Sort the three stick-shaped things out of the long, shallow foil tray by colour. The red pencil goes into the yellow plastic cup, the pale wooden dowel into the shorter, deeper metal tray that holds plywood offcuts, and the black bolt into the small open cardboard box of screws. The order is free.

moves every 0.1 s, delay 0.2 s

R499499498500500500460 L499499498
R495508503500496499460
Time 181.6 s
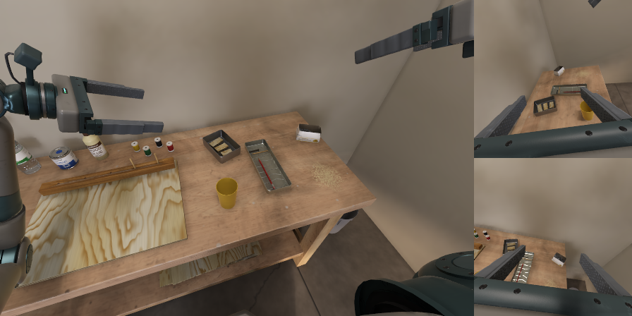C546 R577537359482554582596492526128e656548284 L448569357573544553553514416128e377610282

R488522510499491498460
R481538518498484498460
R475550525497480497460
R472557528497477497478
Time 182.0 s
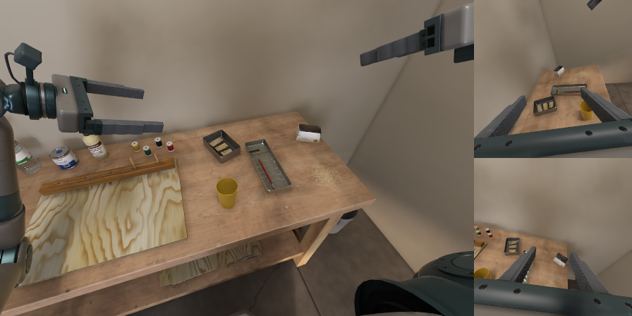C546 R574542363476555580594491534050e655556289 L448568357573544553553514416128e377610282

R470559529497476496500e484555514
R470560527497475496500e485548509
R470560527497475496500e485539509
R470561527497475496500e484534512 L499499498
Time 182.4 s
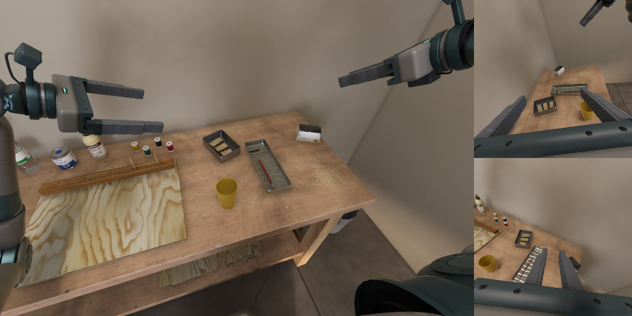C546 R565561372459560569581490558028e649576294 L448569357573544553553514416128e377610281

R470561528497475496500e481533516
R471561528497475496500e477531521
R471560528497475496500e471532526
R472560527497475496500e466532530
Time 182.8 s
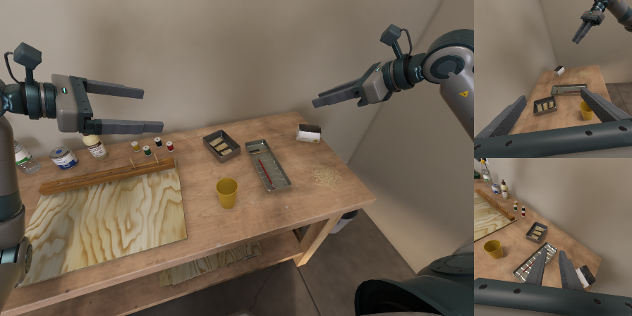C546 R556581382444565552561489579028e644587299 L448568357572544553553514416128e377610282

R472560527497474496500
R472560527497474496500
R472560527497475496500
R473560526497475496500
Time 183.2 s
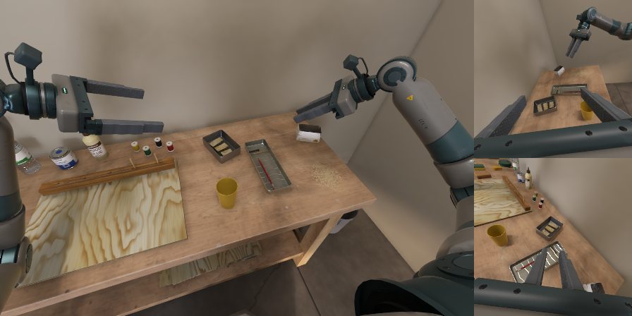C546 R548601391435569531535491593028e633597308 L448569357572544553553514416128e377610281

R473560526497475496500
R474560526497475495500
R475560526497475495500
R476560526497476495500
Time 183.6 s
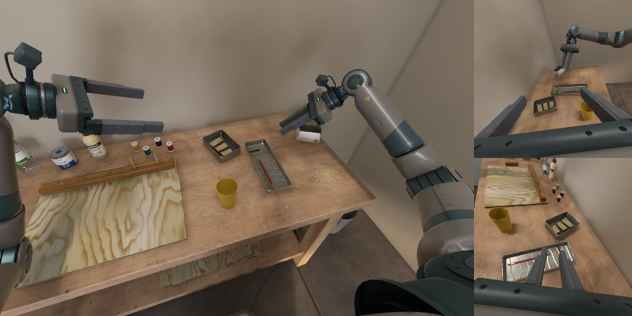C546 R540621400432572509507494600028e617602321 L448569357572544553553514416128e377610281

R477558525498477495500
R480552522498479496500
R483543518499482496500
R488531512499487497500
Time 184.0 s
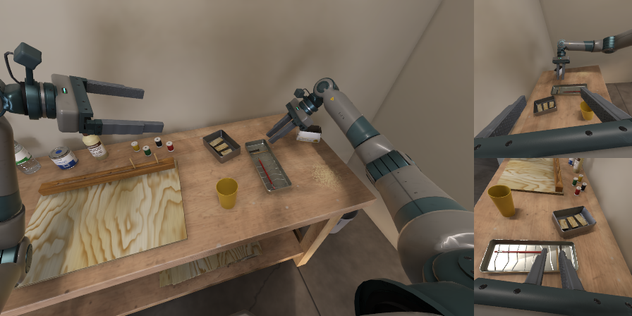C546 R532641409435575488480498598028e597601335 L448569357572544553553514416128e377610281

R494517506
hold
hold
R500499499501500499500
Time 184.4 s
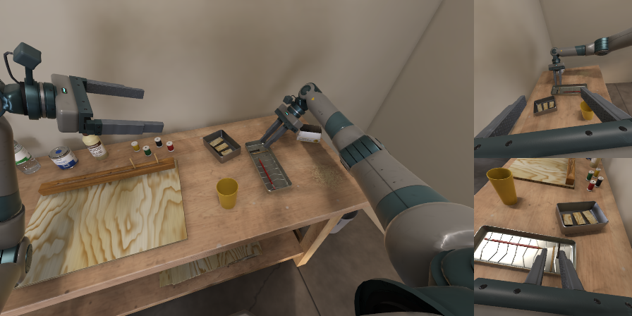C546 R530649412438576480469500595028e586597341 L448569356573544553553514416128e377610281

hold
R499500499
R499508500500502500500
R500517501500504500500
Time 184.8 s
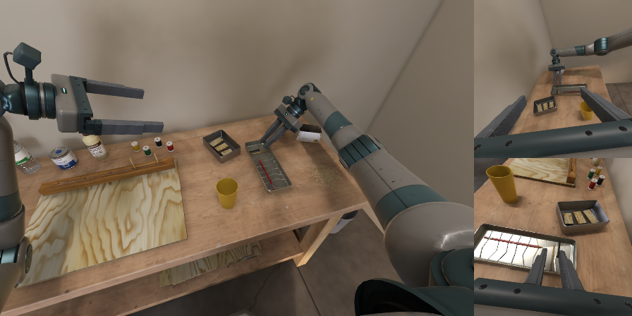C546 R529649413439577480469500595028e585597342 L448569357573544553553514416128e377610281

R500522500500504500500
R500522500500503500500
R500519499
R500516498
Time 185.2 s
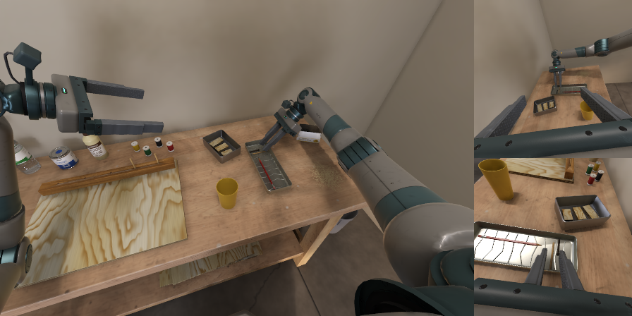C546 R529656413438576482472500596028e585599341 L448569357573544553553514416128e377610281

R500510498
hold
hold
hold
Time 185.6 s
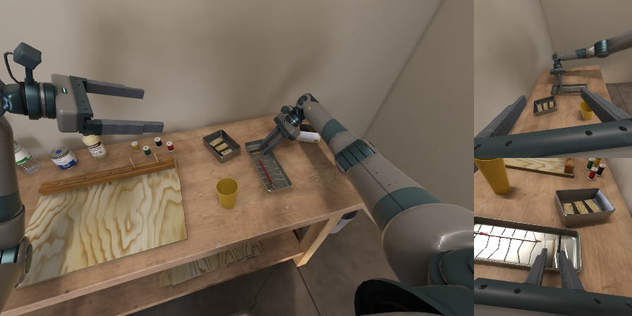C546 R529659413438576482473500596028e584601341 L448568357573544553553514416128e377610281

hold
R500500498500500499472
hold
hold
hold
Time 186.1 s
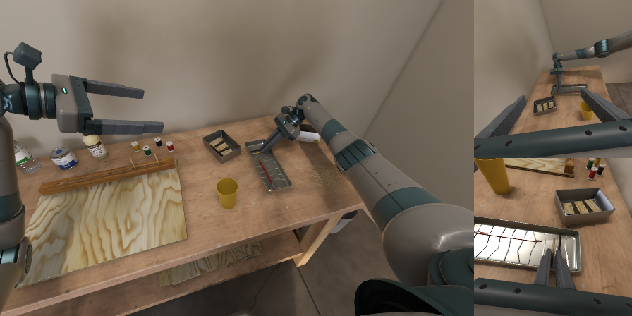C546 R530659413438576482473500596004e583600341 L448569357573544553553514416128e377610281

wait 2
R497486498
R493472497500501500500e502498500
R487462499500508500500
R481461500500515501500
R474467501500520501500
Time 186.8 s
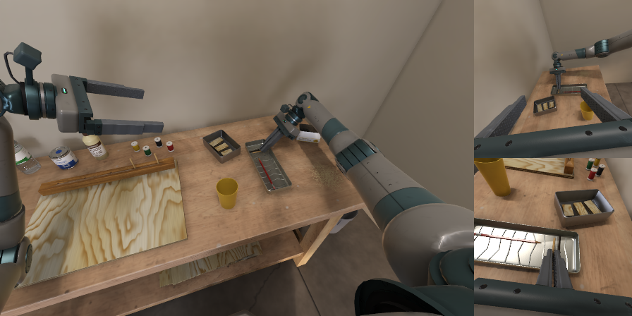C546 R528655413438577483474500596004e586601340 L448569357573544553553514416128e377610281

R467474502500522501500
R461481503500523501500
R458487504500524501500
R456491504500524501500
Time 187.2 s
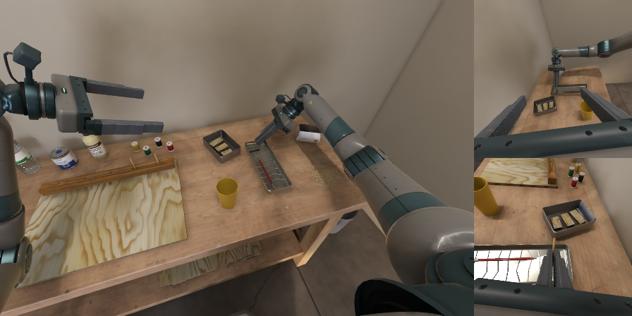C546 R520645414437577496495500600004e590605336 L448568357573544553553514416128e377610281

R456494504501524501500e486518493
R456497504501524501500e481519494
R457499504501524501500
R458501504500524501500
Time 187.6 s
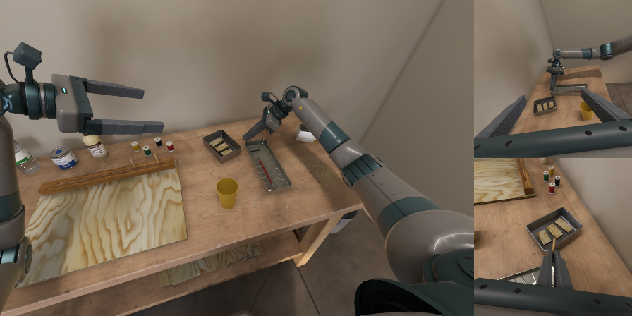C546 R506643416438577513521500598004e587611333 L448569357573544553553514416128e377610281

R458504503500524500500
R461506503500522500500
R466506502501520500500
R477504501501514500500
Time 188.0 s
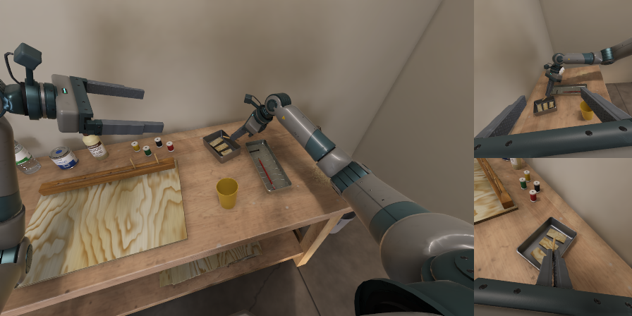C546 R493644418443577529546501589004e579616333 L448569357573544553553514416128e377610281

hold
hold
hold
hold
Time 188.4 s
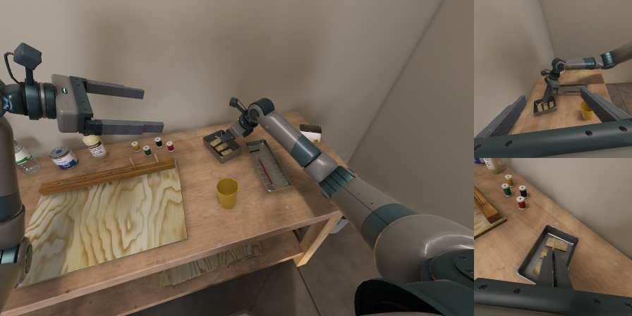C546 R486646419449577538559500581004e575618332 L448569357573544553553514416128e378610281

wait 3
R500498498
hold
R500498498
hold
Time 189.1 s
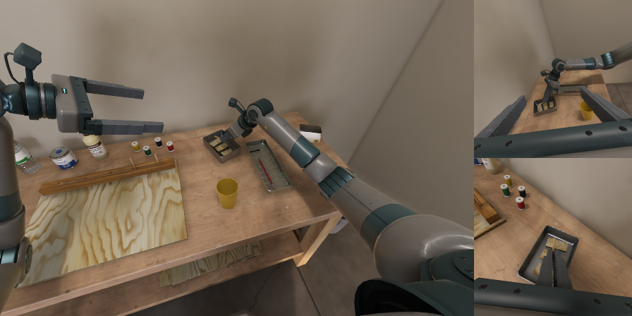C546 R485646419449577538559500580004e574618332 L448569357573544553553514416128e377610281

hold
R501511498
R501523498500499500500
R501530498
R500526499
R500518499
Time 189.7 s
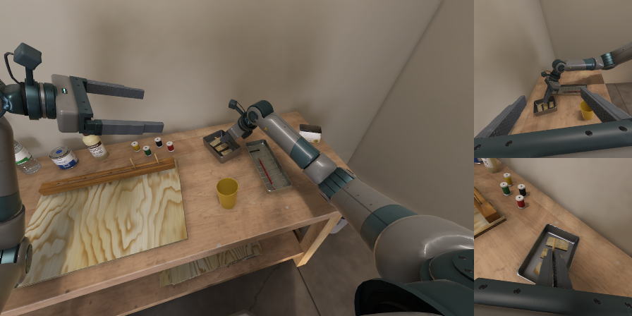C546 R485650419448577538559500581004e575620331 L448569357573544553553514416128e377610281

hold
hold
hold
hold
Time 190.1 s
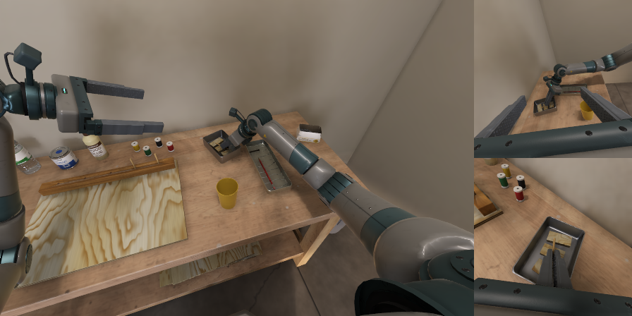C546 R485656418448577538559500581004e574622329 L448569357573544553553514416128e377610281

R501499499500500500524
hold
hold
hold
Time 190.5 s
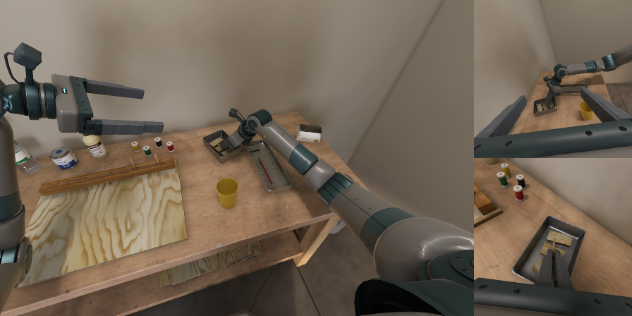C546 R485656418448577538559500581028e574622329 L448569357573544553553514416128e377610281

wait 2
R500485499
R501472499500499500500
R506466498500494500500e504487510
R512469496500487500500
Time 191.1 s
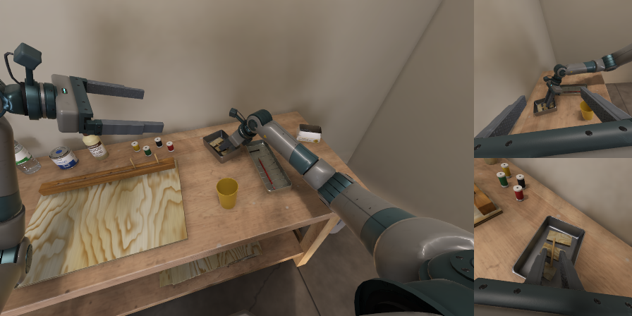C546 R485654418448577538559500581028e575620330 L448569357573544553553514416128e377610281

R520476495500482500500
R527481495500479500500
R531486494500477500500
R533489495500477500500
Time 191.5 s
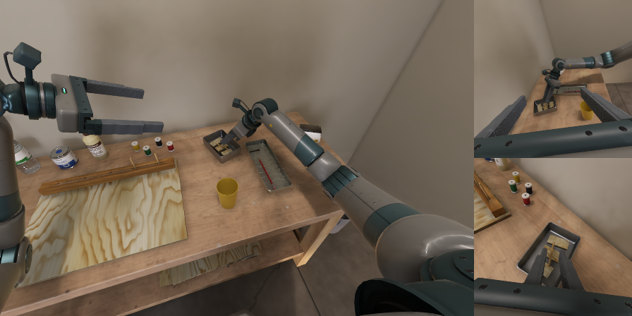C546 R490645418444577530547500588028e580615333 L448568357573544553553514416128e378610281

R533493494500476500500
R533496494500477500500
R534499494500477500500
R534503494500477499500
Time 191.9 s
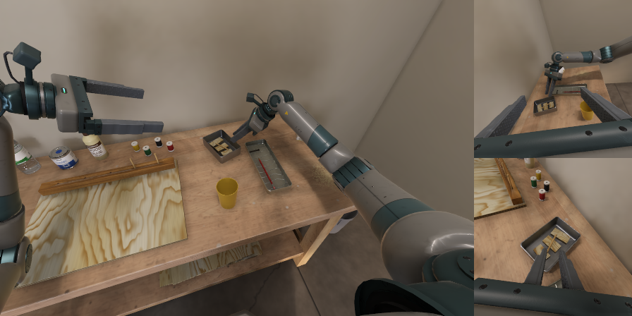C546 R500642416438577515523499597028e585609335 L448568357573544553553514416128e377610281

R533506493500476499500
R532510493500477499500
R530514494500478499500
R526516494500480500500
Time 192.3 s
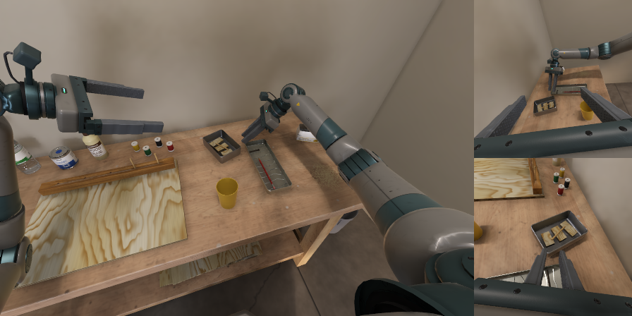C546 R511644414437578499497499600028e586604338 L448568357573544553553514416128e377610281

R517511496500485500500
R509506497
hold
hold
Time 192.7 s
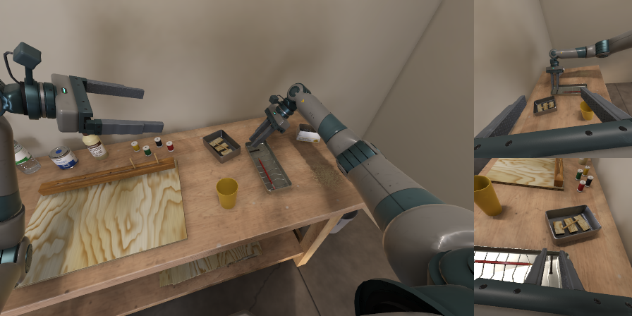C546 R518648413438577485476500597028e584600341 L448568357573544553553514416128e377610281

hold
R500499498
R500504499
R499512500
R499520501500499500500
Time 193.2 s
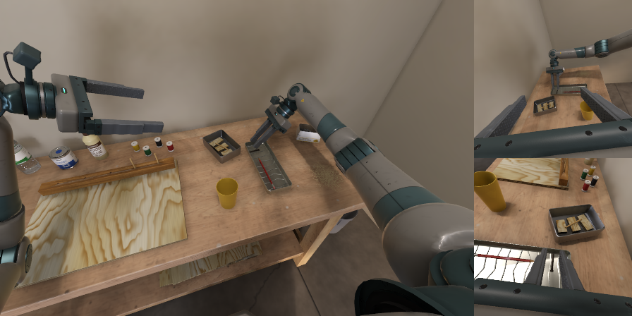C546 R519649413439578484475500597028e583600341 L448568357573544553553514416128e377610281

R499522501
R499520501
R499517500
R499513499
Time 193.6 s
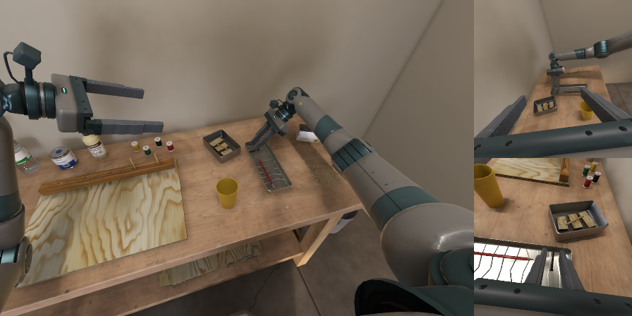C546 R519655414439577484474500597028e580601341 L448568357573544553553514416128e377610281

hold
hold
hold
hold
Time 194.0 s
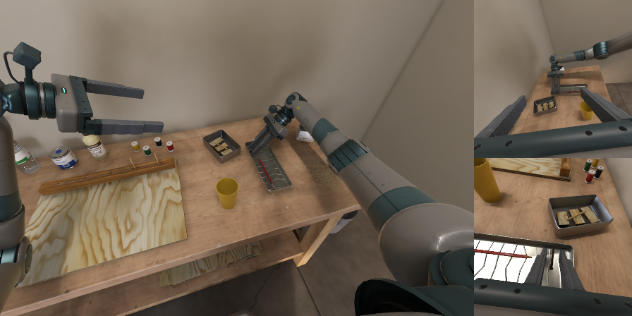C546 R518659414439577484474500596028e579601341 L448568356573544553553514416128e377610281

hold
R500499498500500500472
hold
hold
hold
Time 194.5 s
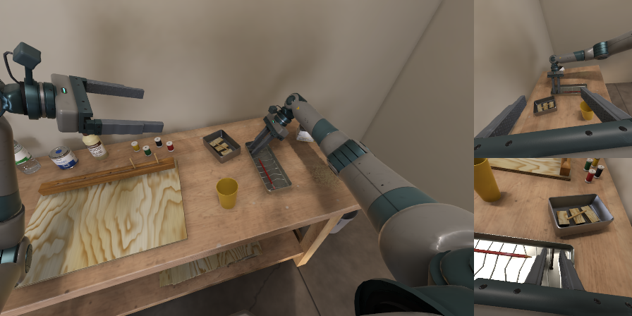C546 R518659414439578484474500597005e579601341 L448568357573544553553514416128e377610281

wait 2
R503483500500500499500
R508467502501501498500
R521457508503505494500e518485502
R534458513505509489500e525483500
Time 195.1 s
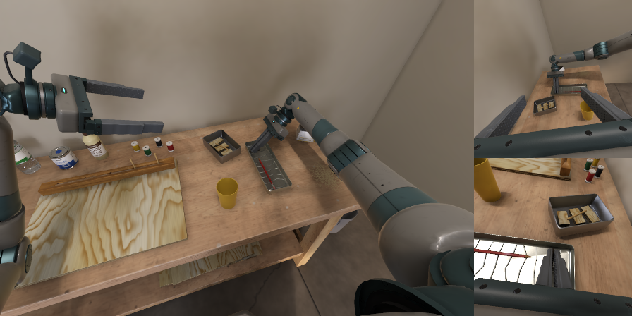C546 R519657414439578484474500597005e581600342 L448568357573544553553514416128e377610281

R547465520507513485500e527483499
R556473524508514483500
R561481526509514482500
R563486527509514482500
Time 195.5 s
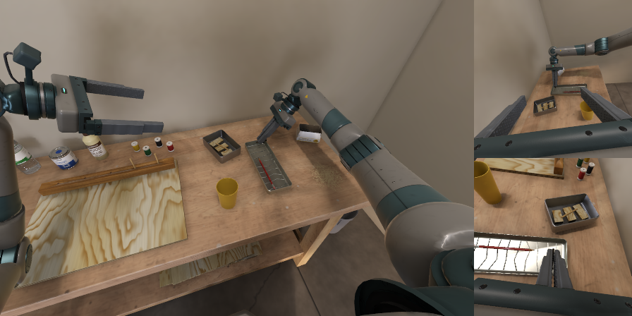C546 R532644420450587496486496599005e590595341 L448568356573544553553514416128e377610281

R565490528509515482500
R566492528509515482500
R566495528509515482500
R566496528509515482500
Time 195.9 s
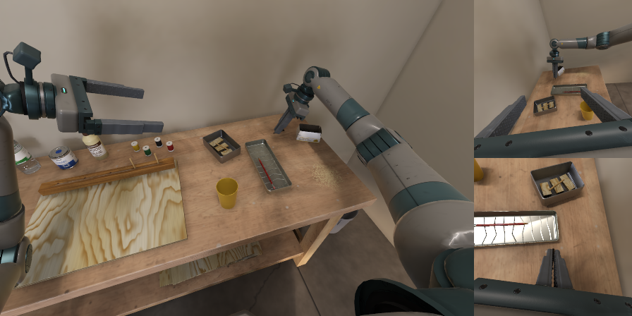C546 R550641428467594509498490599005e598589340 L448568357573544553553514416128e377610281

R566498527509515482500
R564501525509514482500
R556502522508512484500e498496502
R546503517507510487500
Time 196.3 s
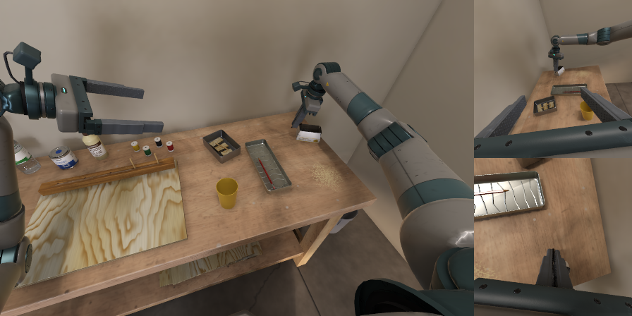C546 R572640437488597522512480597005e602585340 L448568357573544553553514416128e377610281

R529502510505507491500
R515501505
hold
R501499499
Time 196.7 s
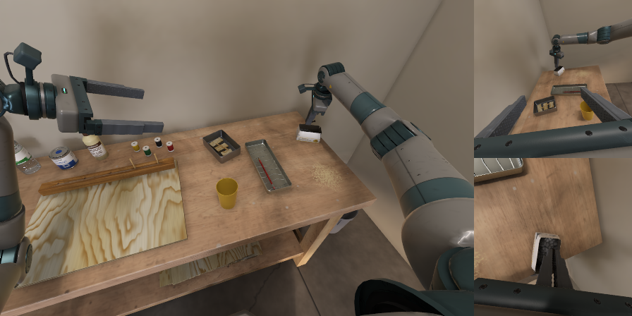C546 R586642443504596529519471594005e602585340 L448569357573544553553514416128e377610281

hold
hold
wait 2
R499498498
hold
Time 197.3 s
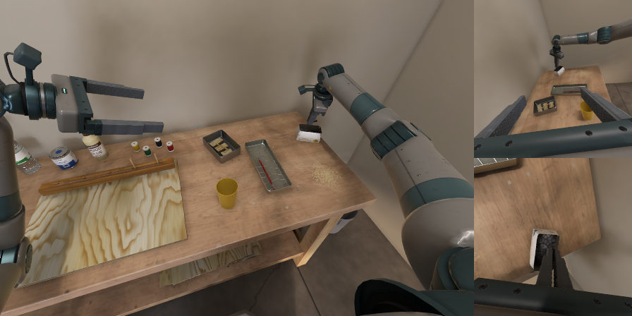C546 R587642443505596529519470594005e602585340 L448569357573544553553514416128e377610281

hold
R499509497500499500500
R499520496
R499530496
R499532497
R499529498
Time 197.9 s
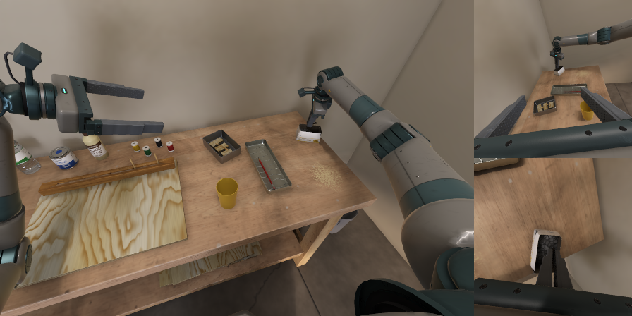C546 R587647442505596529518471594005e602587339 L448569357573544553553514416128e377610281

R499522498
R499513498
hold
hold
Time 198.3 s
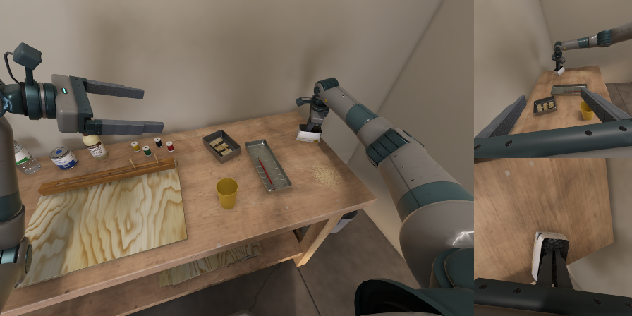C546 R587656442505596529518471594005e600590338 L448569357573544553553514416128e377610281

hold
hold
R499498499500500500510
R500498499500500500508
hold
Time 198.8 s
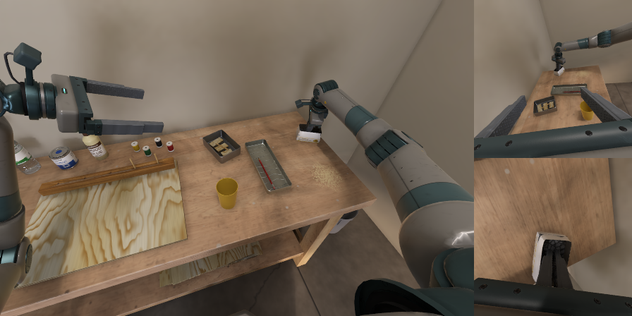C546 R587657442505596529518471594015e600591338 L448569357573544553553514416128e377610281

hold
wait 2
R499483498
R499466498
R496451495501501501500
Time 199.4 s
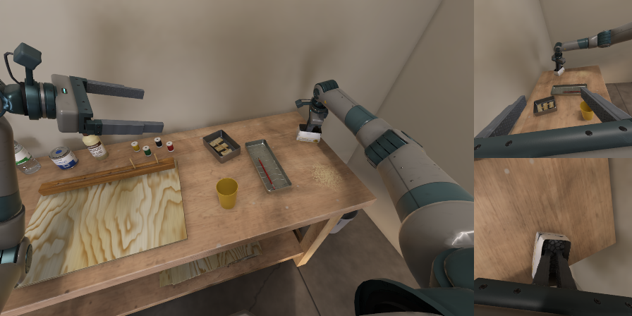C546 R587656442505596529518471594013e600590339 L448569357573544553553514416128e377610281

R492447489501504503500
R482460477502509507500
R472477465503513511500
R465493455504517513500e528523473
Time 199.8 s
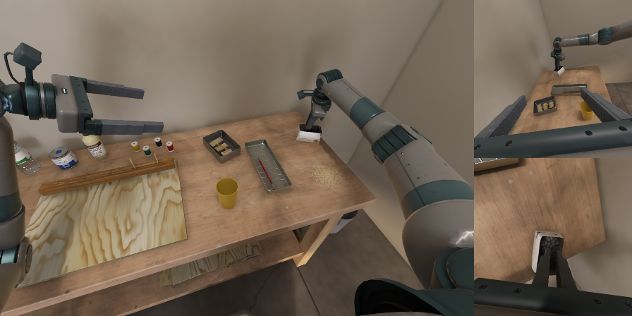C546 R585642441504595530521470593013e606586337 L448569357573544553553514416128e377610281

R462500451505518514500
R460504450505519515500
R460505450505519516500
R460507450505519516500
